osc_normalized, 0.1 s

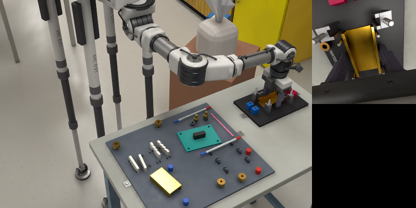R 729 257 23, 0 0 -100, 97 -26 0, 61. Base. Camera 1258 -885 1038, -54 52 -66, 70 72 0

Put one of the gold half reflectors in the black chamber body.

[0.000, 0.000, 0.043, 0.000, 0.000, 0.000, -0.20, 0.000, 0.000, 0.000]
